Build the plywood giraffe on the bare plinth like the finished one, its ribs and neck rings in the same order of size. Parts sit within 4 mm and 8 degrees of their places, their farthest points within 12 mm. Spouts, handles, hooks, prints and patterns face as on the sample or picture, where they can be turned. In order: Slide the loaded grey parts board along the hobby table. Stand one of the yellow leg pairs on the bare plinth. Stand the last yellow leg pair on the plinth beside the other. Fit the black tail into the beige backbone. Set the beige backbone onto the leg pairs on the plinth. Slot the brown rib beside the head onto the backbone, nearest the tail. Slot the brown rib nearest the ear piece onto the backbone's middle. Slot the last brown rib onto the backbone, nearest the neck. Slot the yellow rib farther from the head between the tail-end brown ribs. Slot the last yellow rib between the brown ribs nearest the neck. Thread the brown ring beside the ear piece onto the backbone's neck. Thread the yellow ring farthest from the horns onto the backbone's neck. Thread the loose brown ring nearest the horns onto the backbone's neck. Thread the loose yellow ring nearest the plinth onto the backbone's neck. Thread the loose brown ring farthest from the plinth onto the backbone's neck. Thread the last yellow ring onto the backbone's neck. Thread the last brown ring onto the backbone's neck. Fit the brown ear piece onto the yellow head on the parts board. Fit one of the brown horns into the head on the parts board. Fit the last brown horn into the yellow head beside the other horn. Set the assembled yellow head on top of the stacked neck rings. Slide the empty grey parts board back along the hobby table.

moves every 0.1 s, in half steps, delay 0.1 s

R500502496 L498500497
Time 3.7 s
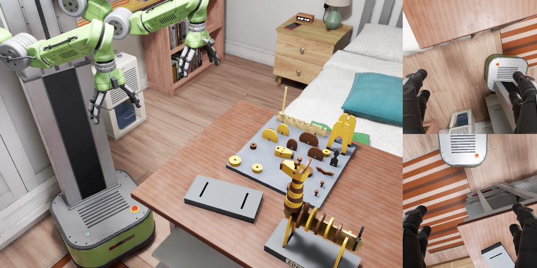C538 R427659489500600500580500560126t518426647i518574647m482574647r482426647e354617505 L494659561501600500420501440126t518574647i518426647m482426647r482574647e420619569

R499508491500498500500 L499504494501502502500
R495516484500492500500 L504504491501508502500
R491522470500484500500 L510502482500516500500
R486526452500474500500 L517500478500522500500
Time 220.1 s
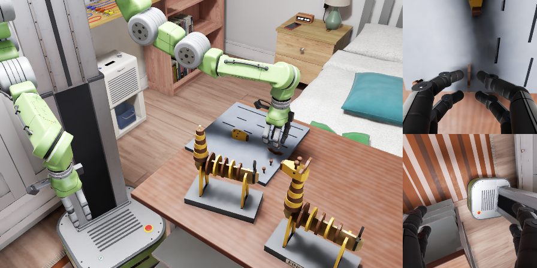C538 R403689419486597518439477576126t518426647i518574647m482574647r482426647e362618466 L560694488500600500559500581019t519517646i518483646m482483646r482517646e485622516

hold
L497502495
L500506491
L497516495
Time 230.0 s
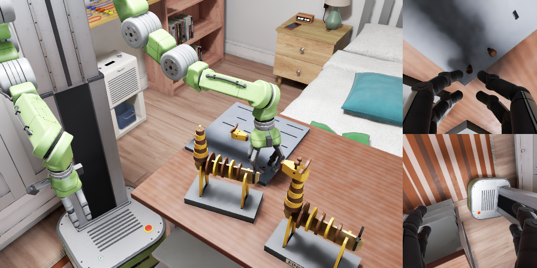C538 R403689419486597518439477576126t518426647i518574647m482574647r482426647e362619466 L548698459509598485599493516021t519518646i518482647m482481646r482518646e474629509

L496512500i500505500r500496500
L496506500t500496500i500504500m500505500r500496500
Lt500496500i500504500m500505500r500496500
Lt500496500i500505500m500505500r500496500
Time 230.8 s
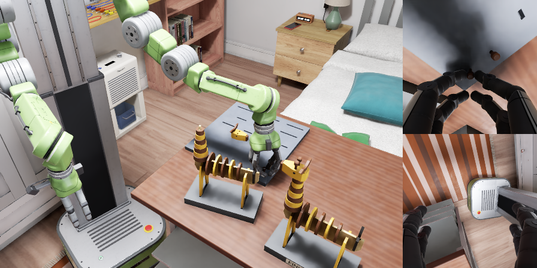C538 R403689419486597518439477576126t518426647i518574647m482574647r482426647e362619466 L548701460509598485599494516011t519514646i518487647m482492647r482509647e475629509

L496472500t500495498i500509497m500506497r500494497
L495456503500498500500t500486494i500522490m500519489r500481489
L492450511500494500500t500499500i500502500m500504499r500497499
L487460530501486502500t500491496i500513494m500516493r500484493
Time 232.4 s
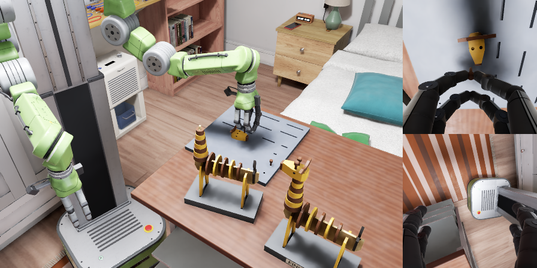C538 R403689419486597518439477576126t518426647i518574647m482574647r482426647e362619466 L537688503510599493562500578005t519511645i518491645m482496646r482505646e456635530

L485500538501480502500
L489498525501486502500
L492498514503492501500
L496498505
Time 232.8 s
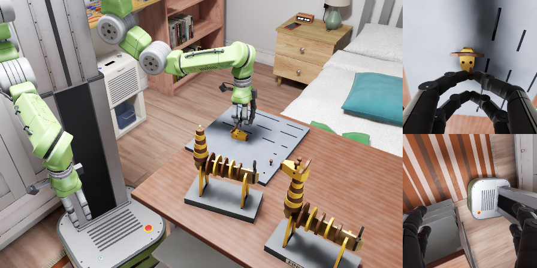C538 R403689419486597518439477576126t518426647i518574647m482574647r482426647e362619466 L535688510509599494551500586005t519511645i518491645m482496646r482505646e452636533

L496500500
L496502500500500500500
hold
L495502498
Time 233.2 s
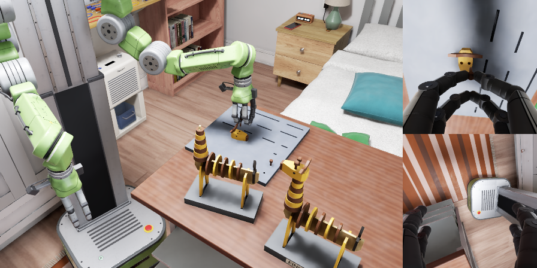C538 R403689419486597518439477576126t518426647i518574647m482574647r482426647e362619466 L535688511509599495550500587005t519511645i518491645m482496646r482505646e452636533

L492512498
L491522496499500498500
L492524498
L495518498
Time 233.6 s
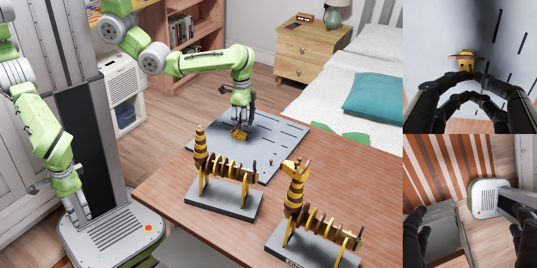C538 R403689419486597518439477576126t518426647i518574647m482574647r482426647e362619466 L535690511510599495550500587005t519511645i518491645m482496646r482505646e451637534

L495512498
L495508498
L495506498
hold
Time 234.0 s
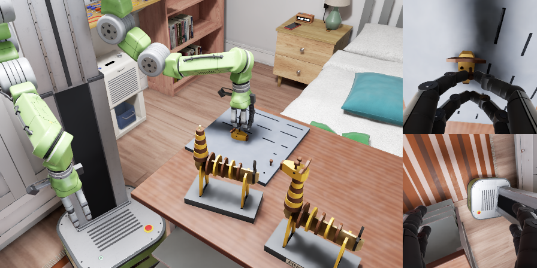C538 R403689419486597518439477576126t518426647i518574647m482574647r482426647e362619466 L535693511510599494550500587005t519511645i518491645m482496646r482505646e451638534

hold
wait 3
L496502497
hold
hold
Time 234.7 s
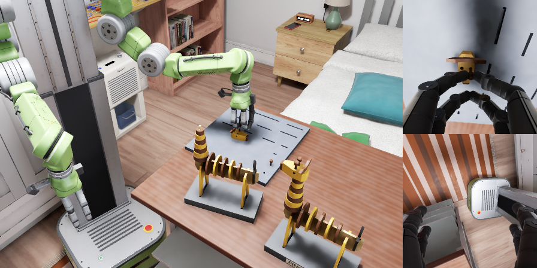C538 R403689419486597518439477576126t518426647i518574647m482574647r482426647e362619466 L535694510510599494550500587005t519511645i518491645m482496646r482505646e451638534

L495500498
hold
hold
L495504498
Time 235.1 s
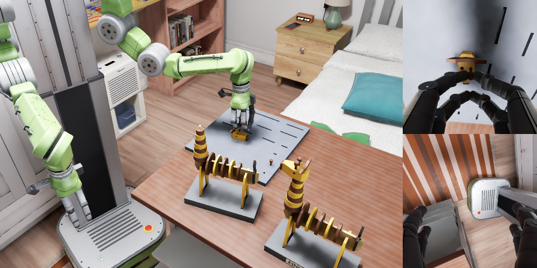C538 R403689419486597518439477576126t518426647i518574647m482574647r482426647e362619466 L535694510510599494550500587005t519511645i518491645m482496646r482505646e451638534

L495508498
L495512498
L495514498
L495516498
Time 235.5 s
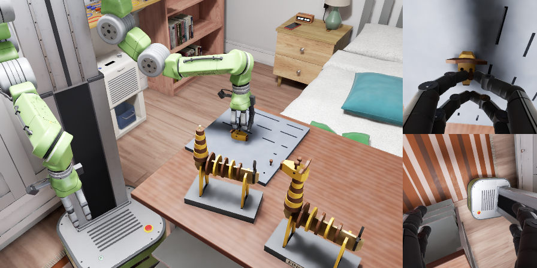C538 R403689419486597518439477576126t518426647i518574647m482574647r482426647e362619466 L535695510510599494550500587004t519511645i518491645m482496646r482505646e451639534

L495514498
hold
L495508498
hold
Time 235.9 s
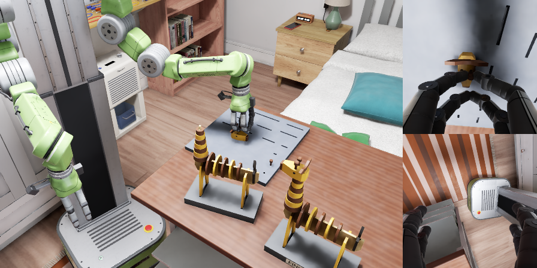C538 R403689419486597518439477576126t518426647i518574647m482574647r482426647e362619466 L535696510510599494550500586004t519511645i518491645m482496646r482505646e451639534

hold
Lt500487494i500520490m500521488r500479488
L495504498t500498499i500504498m500504498r500496498
Lt500501500i500499500m500499500r500501500
Lt500501500i500499500m500499500r500501500
Lt500502500i500498500m500499500r500501500
L496500500t500502500i500498500m500498500r500502500
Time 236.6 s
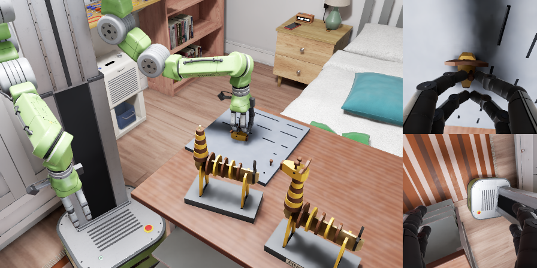C538 R403689419486597518439477576126t518426647i518574647m482574647r482426647e362619466 L534697510510599494550500586009t519513645i518489646m482493647r482508647e451639534

L496488500t500507500i500494500m500492499r500508499
L496474500t500506501m500489500r500510500
L496460497t500504501i500495501
L498454492500498500500t500500501
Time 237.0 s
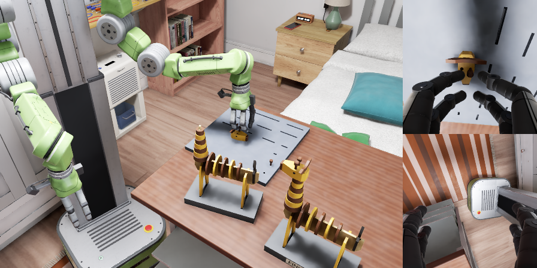C538 R403689419486597518439477576126t518426647i518574647m482574647r482426647e362619466 L534693510510599494550500587020t519520646i518484646m482485646r482515646e450638534

L507464480500490500500t500498501
L519480464501482502500
L532494446501472502500t500499500
L539504435499466503500
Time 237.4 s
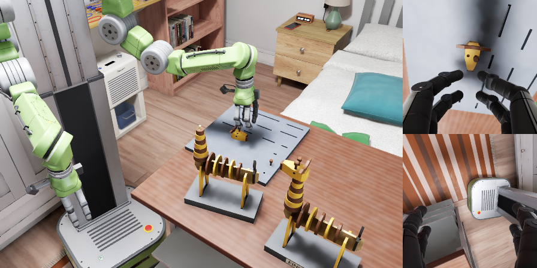C538 R403689419486597518439477576126t518426647i518574647m482574647r482426647e362619466 L538686505510599496542500591021t519518647i518482647m482482647r482518647e454635532

L542510431498464501500
L540510432500464500500
L539510430500464500500
L538510433499464498500
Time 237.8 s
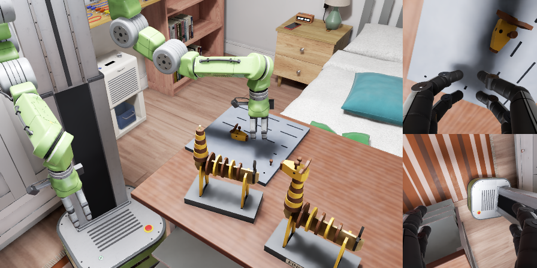C538 R403689419486597518439477576126t518426647i518574647m482574647r482426647e362619466 L548689491509600499516500599021t519518647i518482647m482482647r482518647e466630523

L537510438499466498500
L531510444499470498500
L525508454499476498500
L517508465499482498500
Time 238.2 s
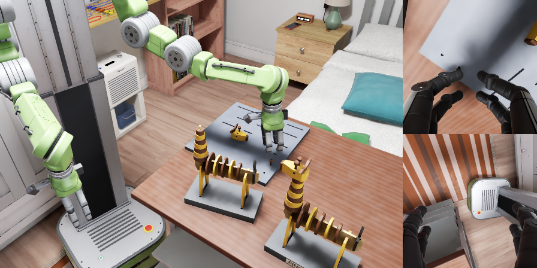C538 R403689419486597518439477576126t518426647i518574647m482574647r482426647e362619466 L556691478509600501493500600021t519518647i518482647m482482647r482518647e477623513

L508506477499488498500
L500504488500492500500
L496502497
hold
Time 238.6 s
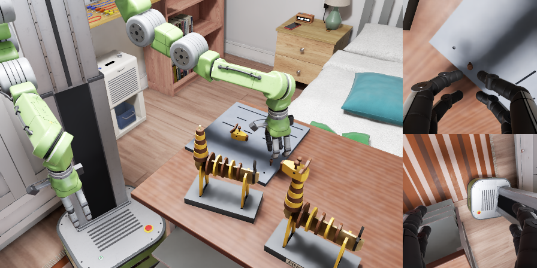C538 R403689419486597518439477576126t518426647i518574647m482574647r482426647e362619466 L559692473509600502484499599021t519518647i518482647m482482647r482518647e483619508

hold
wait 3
L494500501
hold
hold
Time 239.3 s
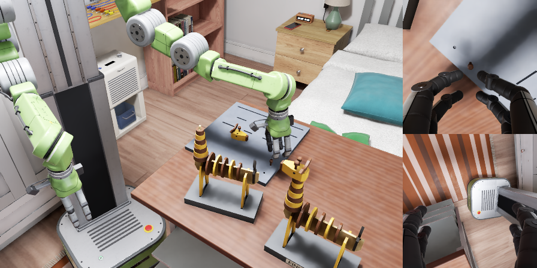C538 R403689419486597518439477576126t518426647i518574647m482574647r482426647e362619466 L559693473509600502484500599021t519518647i518482647m482482647r482518647e483619508

hold
L492512502499500498500
L493526504
L491534505
L492532502t500497500i500503500m500503500r500497500
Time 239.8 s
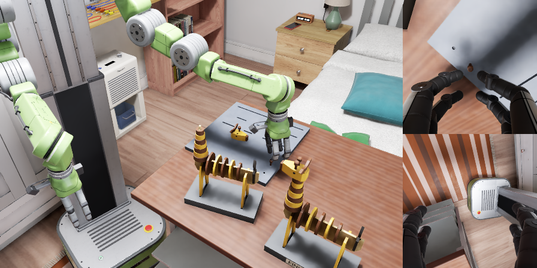C538 R403689419486597518439477576126t518426647i518574647m482574647r482426647e362619466 L559695473510600501484500599021t519518647i518482647m482482647r482518647e483620508

L492524502t500495500i500505500m500506500r500495500
L492512502t500495500i500505500r500495500
Lt500495500i500505500m500506500r500495500
Lt500495500i500505500m500506500r500495500
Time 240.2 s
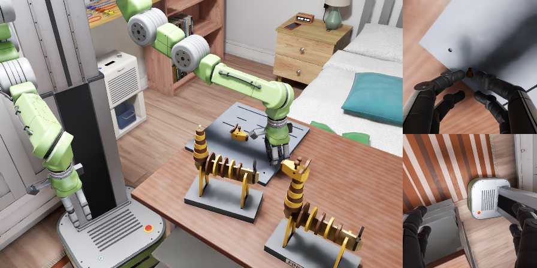C538 R403689419486597518439477576126t518426647i518574647m482574647r482426647e362619466 L559701474510600501484500599012t519514647i518486647m482486647r482514647e484620508

Lt500495500i500505500m500506500r500495500
Lt500501500i500500499m500506500r500495500
Lm500505500r500495500
L494498501t500494498i500508497m500506497r500495498
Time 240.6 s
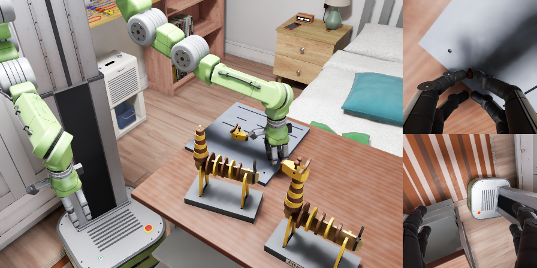C538 R403689419486597518439477576126t518426647i518574647m482574647r482426647e362619466 L559701474510599501484500599008t519511647i518487648m482492647r482509647e483621508

L494486501t500483493i500522490m500518489r500482490
L492470502t500476488i500533482m500529480r500471481
L488452507t500475486i500536478m500532478r500468479
L484442516500496500500m500531479r500469479
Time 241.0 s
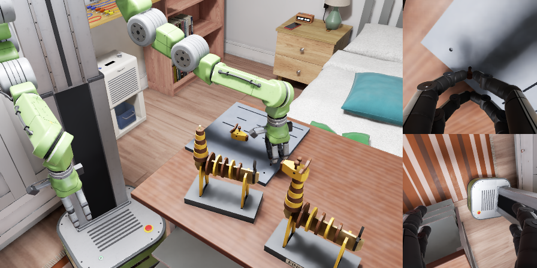C538 R403689419486597518439477576126t518426647i518574647m482574647r482426647e362619466 L559698474510599501484500599005t519510647i518489646m482496645r482506646e483620509

L468450541500486500500t500478487i500532481m500528482r500472482
L451464564501476502500t500475486i500535479m500530479r500470480
L436474582501470502500e461530558
L433478590501466502500t500476486e456532561
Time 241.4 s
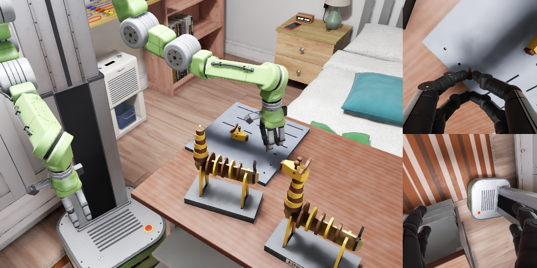C538 R403689419486597518439477576126t518426647i518574647m482574647r482426647e362619466 L554688482510599502475501597004t519509646i518489646m482496645r482506645e475623515

L432482591501466502500
L432484588503468501500
L439490580503470501500
L448496568503474501500
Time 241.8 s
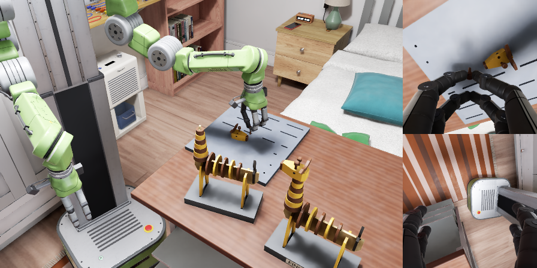C538 R403689419486597518439477576126t518426647i518574647m482574647r482426647e362618466 L542684498510599503455501589004t519509646i518489646m482496645r482506645e460629527

L460512547501482502500
L473526529501488502500
L487528514t500478488i500532481m500527482r500473482
L493522504503498501500t500485493i500524489m500519490r500481490
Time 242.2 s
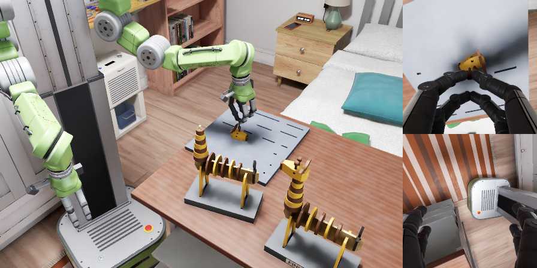C538 R403689419486597518439477576126t518426647i518574647m482574647r482426647e362618466 L533685512509599506441501581004t519509646i518489646m482496645r482506645e451631532

L495512498t500489495i500518492m500514493r500487493
hold
L495500498r500486493
hold
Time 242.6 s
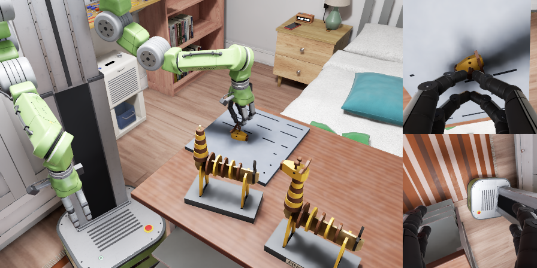C538 R403689419486597518439477576126t518426647i518574647m482574647r482426647e362618466 L533688512508599507440500580005t519510647i518489647m482496645r482507646e451632532

hold
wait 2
L494500497
hold
L495500498
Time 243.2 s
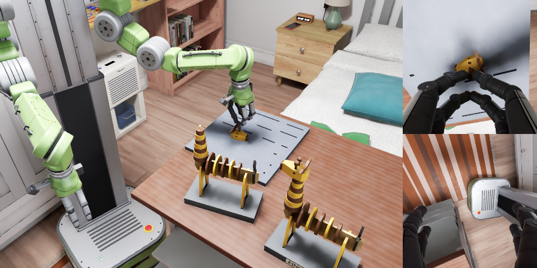C538 R403689419486597518439477576126t518426647i518574647m482574647r482426647e362618466 L533688512508599507440500580005t519510647i518489647m482496645r482507646e451632532

hold
hold
L495514498
L494524497
L495524498
